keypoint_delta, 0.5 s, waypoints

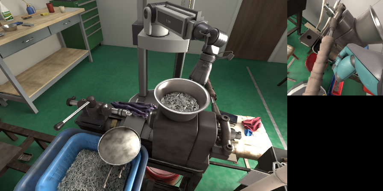R 251 450 567, -3 96 27, -43 23 -87, 0, tips 21 45 80, 18 50 119, 6 37 87, -9 31 78, -20 32 71. Camera 641, -1 66 75, 100 1 0

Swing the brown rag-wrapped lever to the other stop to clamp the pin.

R541501505511508465511504464t500500500i500500501m500500500r500500500l500500500
